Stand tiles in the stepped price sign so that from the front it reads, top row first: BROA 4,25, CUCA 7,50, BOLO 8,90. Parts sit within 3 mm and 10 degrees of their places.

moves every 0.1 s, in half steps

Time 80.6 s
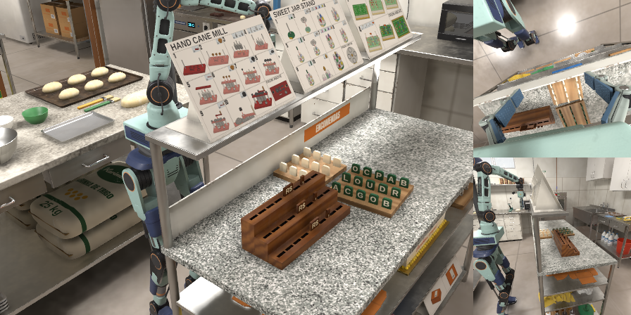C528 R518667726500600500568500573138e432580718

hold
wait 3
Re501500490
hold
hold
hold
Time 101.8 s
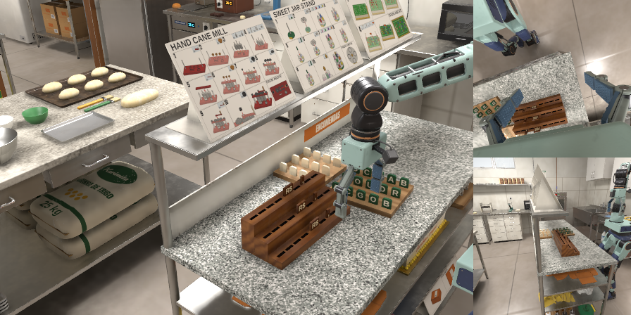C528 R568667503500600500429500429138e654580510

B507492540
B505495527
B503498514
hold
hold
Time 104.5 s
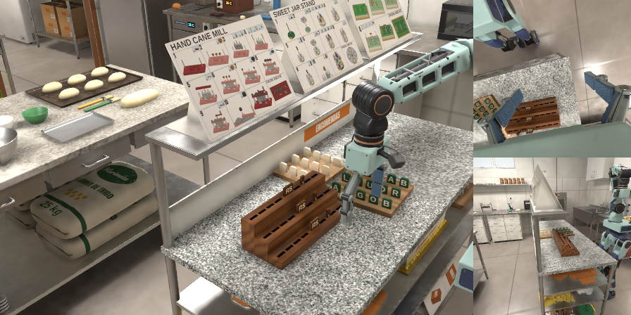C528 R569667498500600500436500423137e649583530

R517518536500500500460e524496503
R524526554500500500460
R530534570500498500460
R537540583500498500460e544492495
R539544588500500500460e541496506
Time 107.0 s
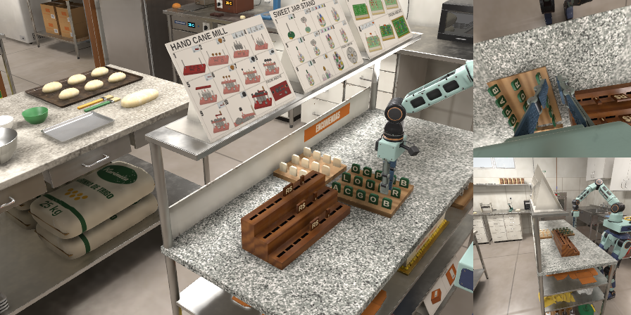C528 R621725615500600499440499420024e685607577

R533542573503498500500
R523542552
R510542529
R502536511
R500524503
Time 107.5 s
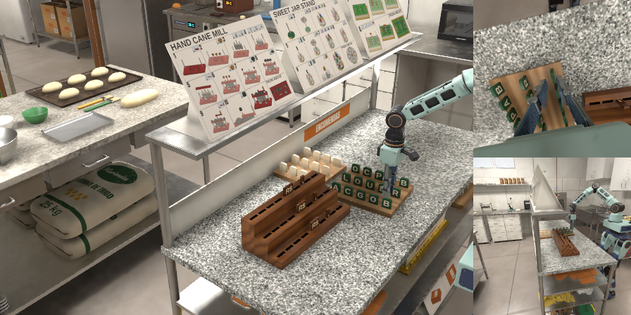C528 R625735624500600500441500420024e686616584

R499512499
hold
R500500500
hold
hold
R500508497
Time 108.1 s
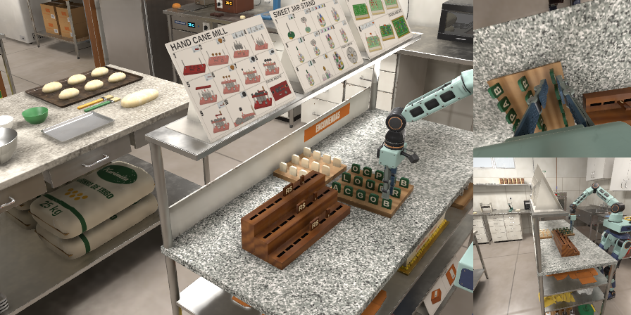C528 R625737624500600500440500420024e685617585

R497518494
R497520494
R499516499
R500514500e502514509
R500514500500502500500
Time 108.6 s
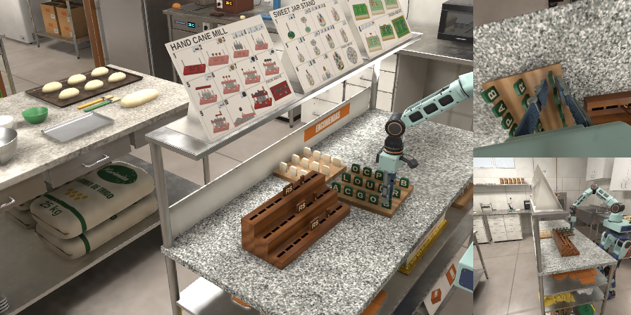C528 R625742623500600500440500420024e685619586

R500512500
R500506500
hold
hold
R500500500500500500476
hold
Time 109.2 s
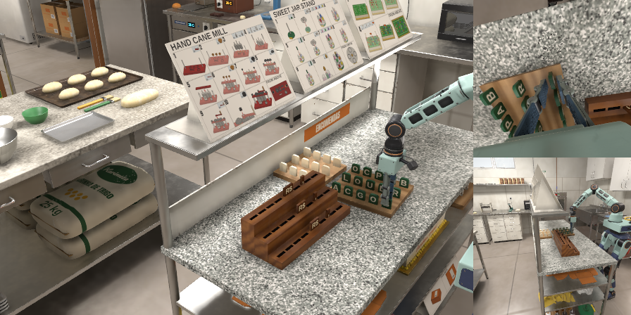C528 R625743623500600500440500420023e685620587

hold
hold
hold
hold
R500496500
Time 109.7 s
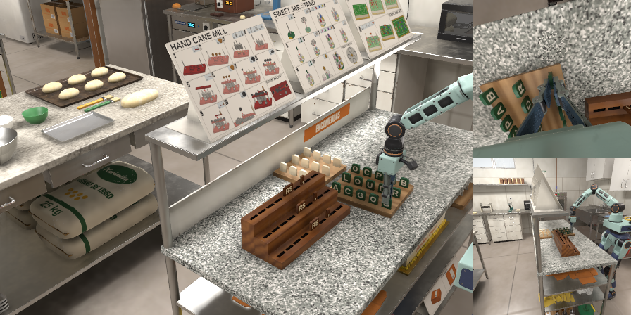C528 R625743623500600500440500420008e685620587

R500484500
R500466500
R499444499500498500500
R490430492499494499500
R462444473499484499500e489478485
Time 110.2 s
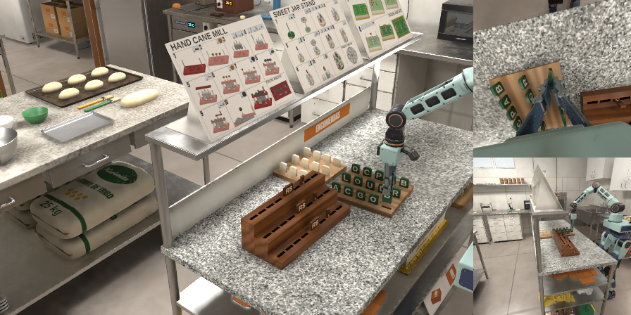C528 R625734623500600501441500420008e685614582

R429464454500470500500e470490497
R411482443500462500500e454498506
R408488440500460500500e449502509
R408490440499462501500e447508510
R408490440499462501500e444510510
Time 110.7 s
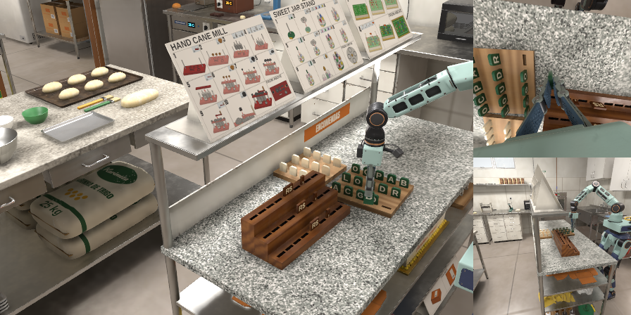C528 R604726610500600500467501405008e674613583

R408490440500460500500e441512510
R408492440500460500500e437514508
R410492439499462501500e436516507
R410490442500462503500e435518505
R411490440501462501500e431520501
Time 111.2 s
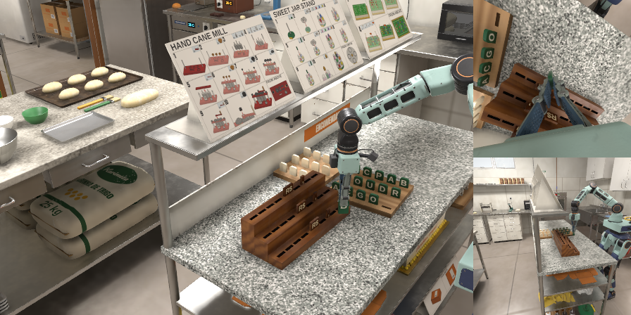C528 R577723592500600500508500400008e656617585

R410490442501462501500e427524496
R408490440499460501500e424526493
R411490440499462501500e423526489
R412490442501462501500e423526483
R410490442501462501500e422530479
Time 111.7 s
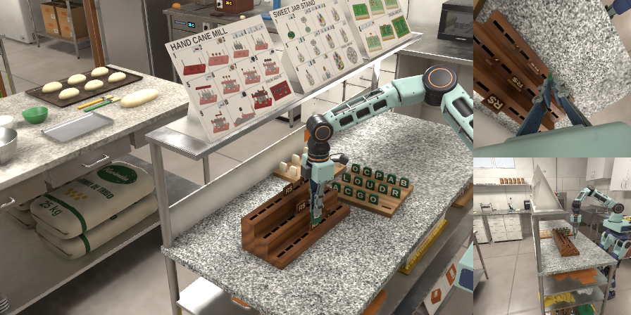C528 R554721577500600500540499408008e635624582

R408490440500460503500e419530473
R410492442500462503500e420532468
R418494445501466501500e425532465
R433498455501472501500
R455512471500480503500
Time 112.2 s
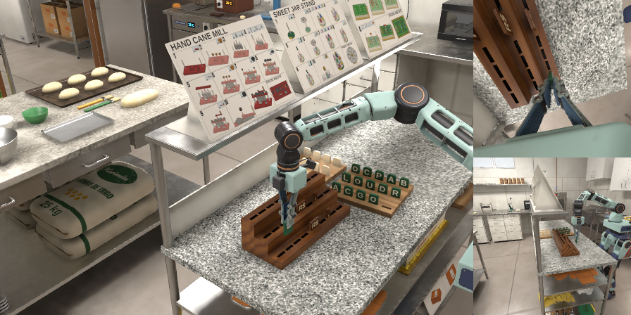C528 R531719562501600500569499428008e614633574

R475526485500488503500
R490526495
R497516500
R500508500
hold
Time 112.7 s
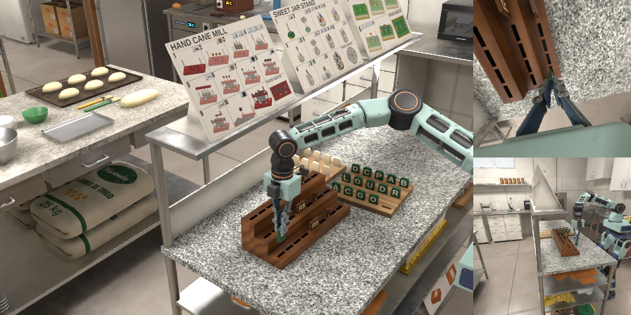C528 R525724559499600500575501433008e611636572

hold
hold
R500512500
R500526500
R499534501
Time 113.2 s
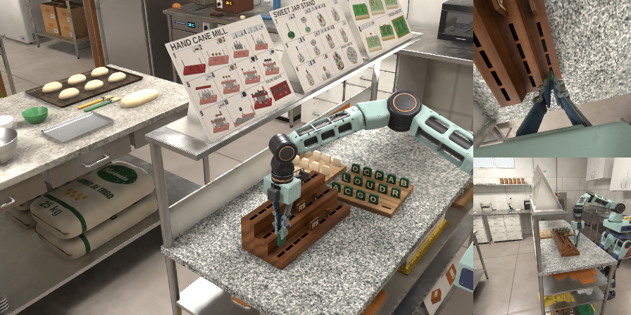C528 R526728559499600500575500433008e610637573

R499532501500502500500
R500528500
R500526500
R499520501e496518504
R499512501
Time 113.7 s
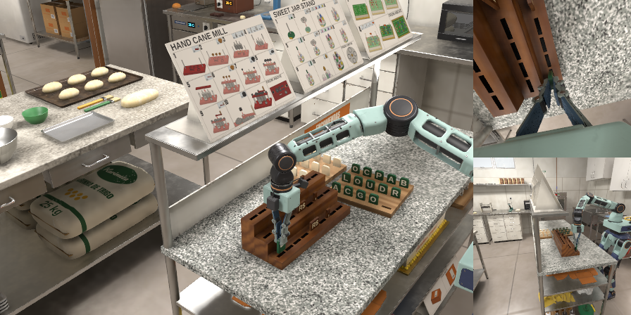C528 R525734559500600500574500433008e609641573

R501508501
hold
R500502500
R499502501
R500502500
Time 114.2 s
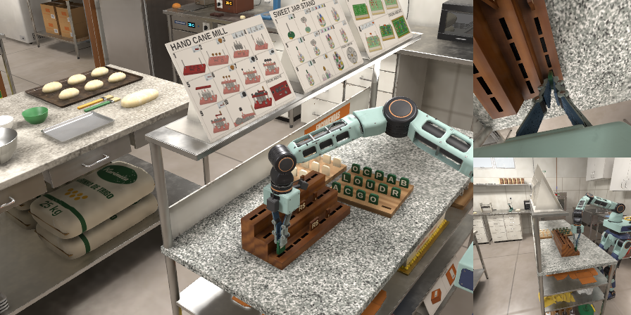C528 R525735559499600500574500433008e609642573

hold
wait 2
R500502500
R501506499
R501510499
R501510499
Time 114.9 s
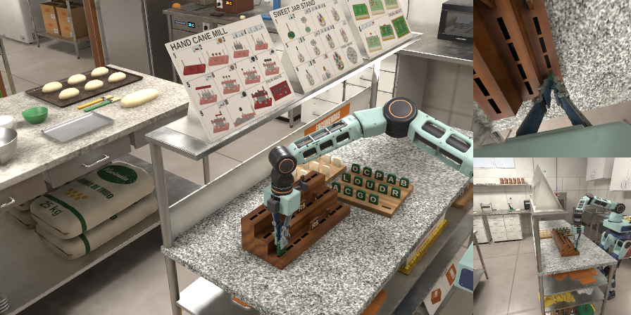C528 R526737559500600500574500433008e609643573

R499510499
R499512499
R500512500
R500512500
R500510500
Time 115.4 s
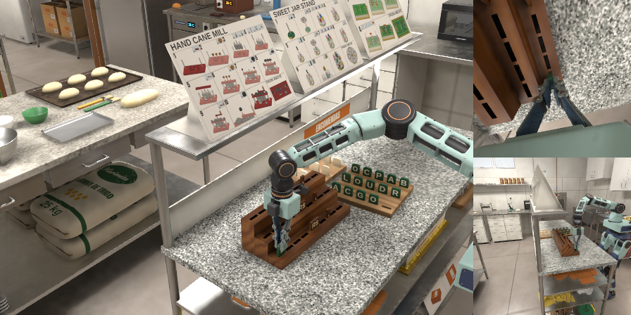C528 R525740559499600500574500433008e608644573

R500508500
hold
hold
R500502500499500499510
R500500500499500499507
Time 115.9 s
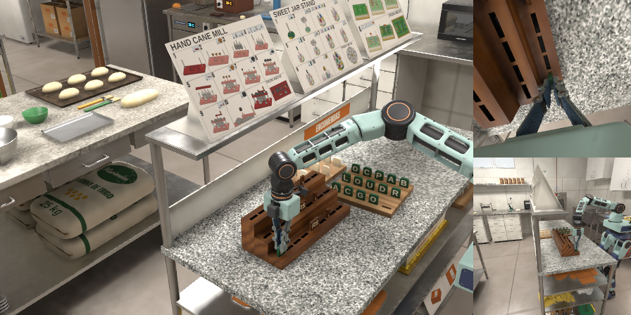C528 R525741559500600500574500433008e608645573

hold
R500500500
R500498500
R500486500
R501468501
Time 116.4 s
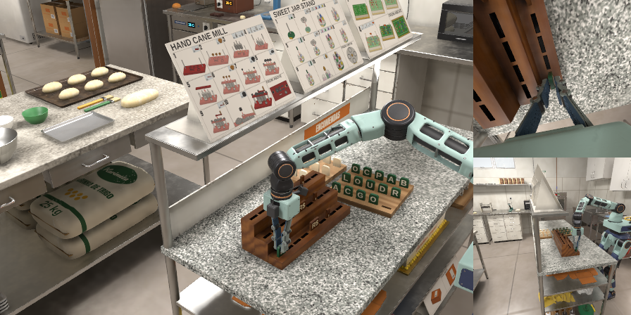C528 R525740559500600500574500433015e608644573

R504444502
R507430505500504500500e517466501
R533444527500516500500e537462518
R564474553500530500500e561462534
R582494567500538500500e573466542
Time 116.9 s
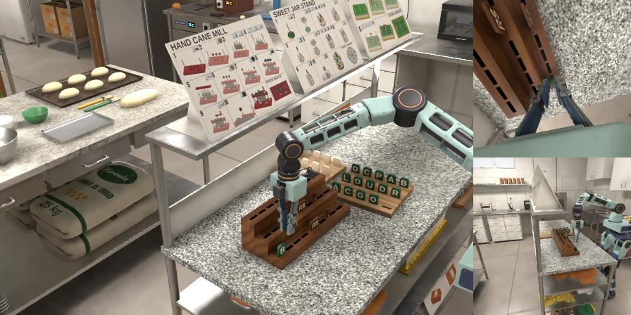C528 R533727565499600500565501424015e617634577

R582500567499540499500e575470538
R583502568499540499500e575470532
R584502567499538499500e574474525
R584502567499540499500e573474521
R582502567500540497500e569476516
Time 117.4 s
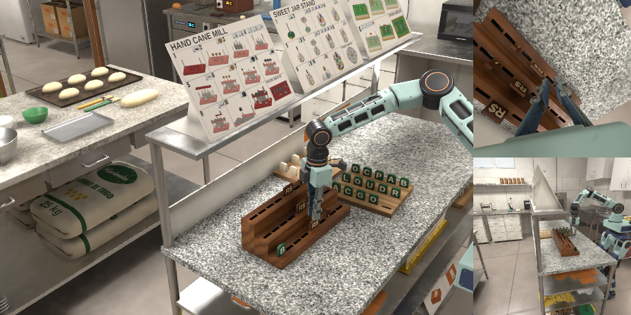C528 R556727583499600500533500405015e638626585

R583502568500540497500e569478513
R583502568500538500500e569480508
R583502568500538500500e566482505
R582502567499538499500e562484503
R583502568499540499500e561486502
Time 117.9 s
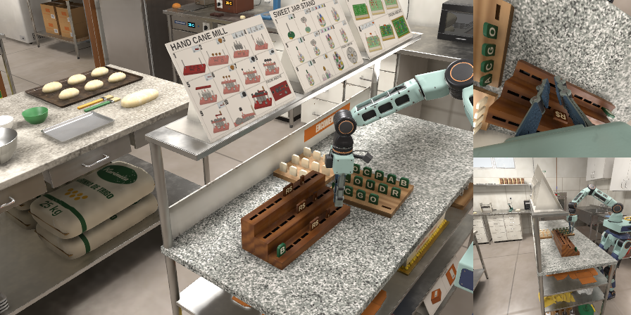C528 R579727602499600500496500400015e657620588

R582502567501538499500e557488500
R583502565501538499500e554490497
R582500567499540499500e551492497
R584500569499540499500e548496497
R583502568500538500500e545498497
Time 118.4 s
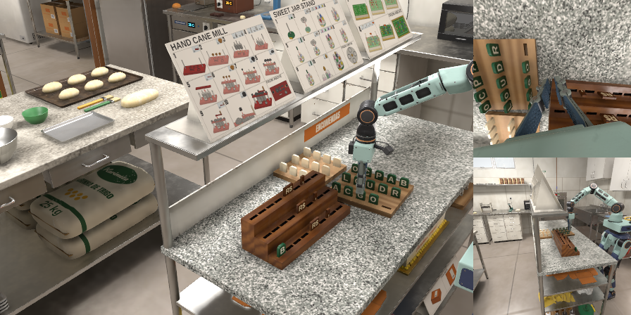C528 R601728620500600500459500409015e672618587

R573508560501536499500e540504499
R562514551501530499500e527508503
R539528532500518500500
R515536514500506500500
R503532503501502499500
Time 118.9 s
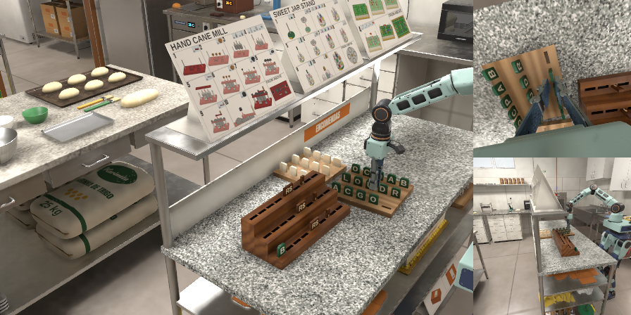C528 R615733631499600499440499420015e679621588

R500520500
R499508499
hold
hold
hold
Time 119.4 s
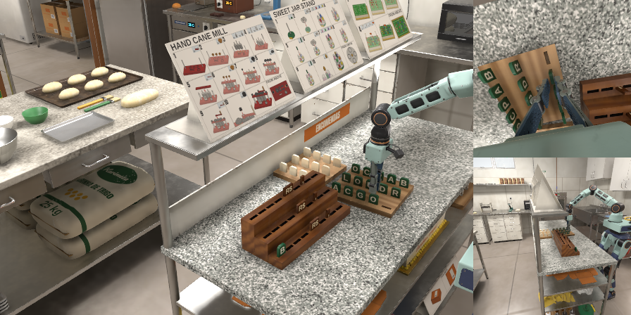C528 R615736631500600500440500420015e678622589

R500508500500500500510
R500518500
R500524500
R500526500
R500524500
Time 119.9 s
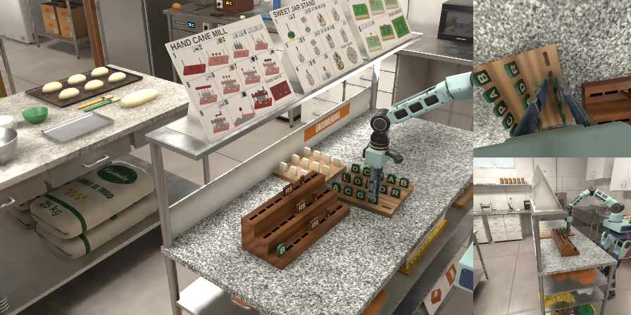C528 R615742631500600500440500420025e677624591

R500518500
R500510500
hold
R500502500
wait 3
R500500500500500500475
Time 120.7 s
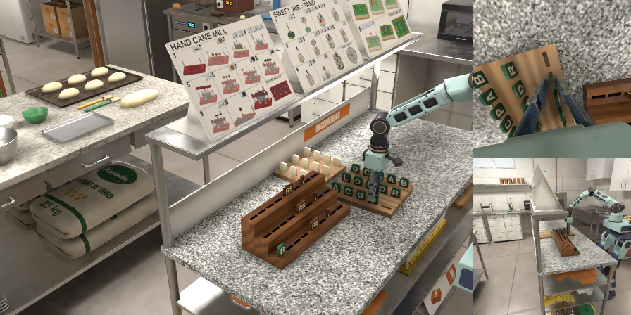C528 R615744631500600500440500420025e677625591

hold
hold
hold
hold
hold
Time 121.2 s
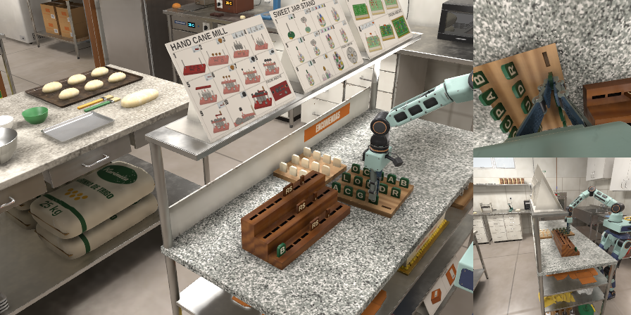C528 R615744631500600500440500420008e677625591

R499490499
R499474499e509492495
R499454499500498500500
R496436496
R477440480500488500500
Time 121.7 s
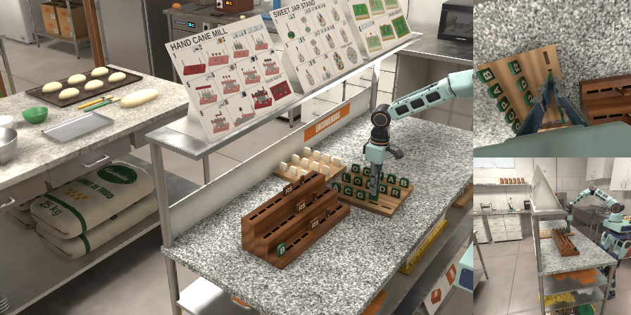C528 R614734630500600500440500420008e678621588

R447462459500472500500
R427484442499462499500e463498501
R420494438499460499500e457506506
R418498436500458500500e454508506
R420496438500458500500e453508505
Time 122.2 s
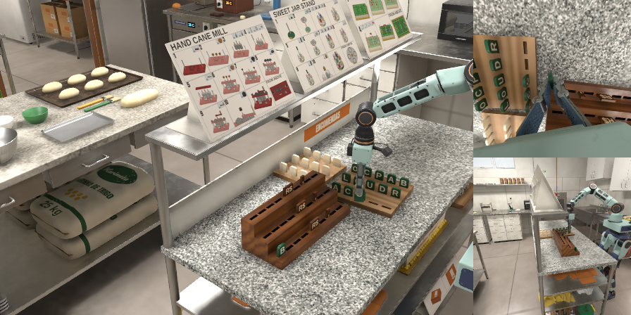C528 R596729616500600500470500405008e669619588

R422496438499460501500e450510505
R420496438499460501500e448510502
R420498438499458501500e443514500
R420496438501458501500e442516498
R422494438501460501500e441516497
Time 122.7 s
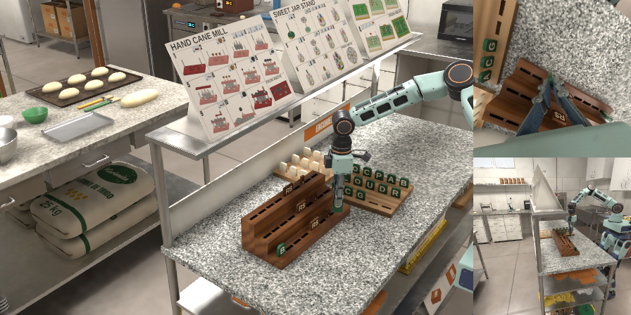C528 R574728599500600500510500400008e653623588

R422496438500460500500e437518495
R421498439499460501500e434522492
R420500438500460503500e431526489
R422502438501460501500e430528485
R421506436501460501500e426530481
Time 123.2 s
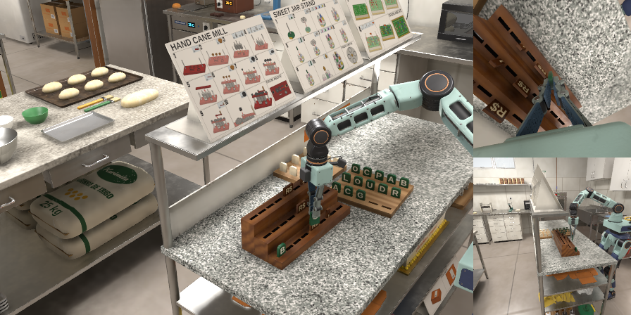C528 R552727582500600500546500411008e635629585

R422508441501460501500e428530476
R428506444500462503500e432530475
R440510452500468503500e442528477
R454516464501476501500e453526481
R473522479500486500500
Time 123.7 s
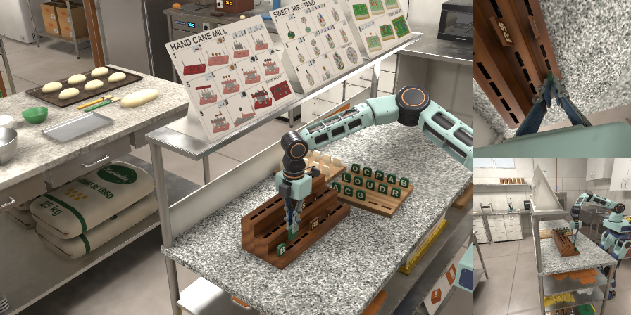C528 R534730568500600500572500431008e618637579

R486524491
R496522498
R499516499500500503500
R501512499
R501506501500500500500
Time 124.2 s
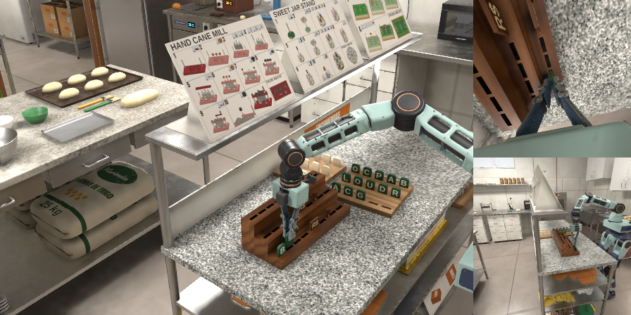C528 R532735567499600500574501433008e616640579

R500504500
hold
hold
R501500501
hold
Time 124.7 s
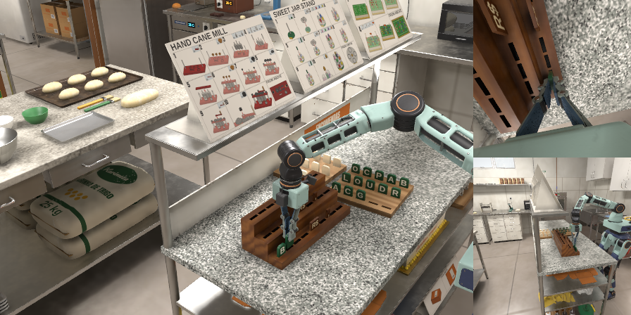C528 R533736567500600500574500433008e616640579

hold
hold
hold
R500504500
R500506500
R500510500
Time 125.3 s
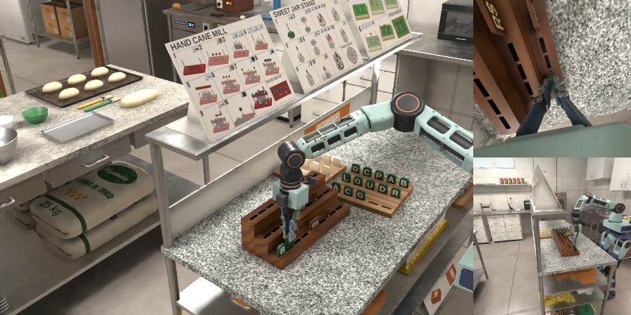C528 R533737567500600500574500433008e616641579

R500510500
R500510500
R500510500
R500512500
R500512500
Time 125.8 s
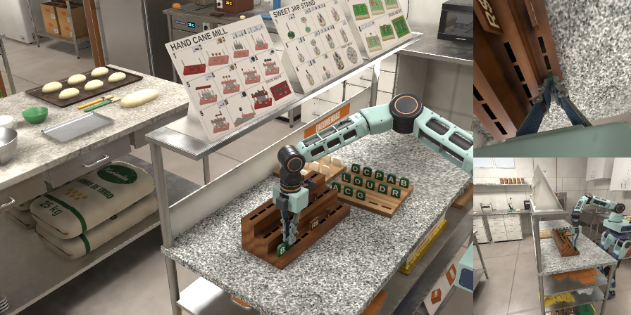C528 R533740567500600500574500433008e615642579

R499510501
R500506500
hold
hold
R500500500500500500510
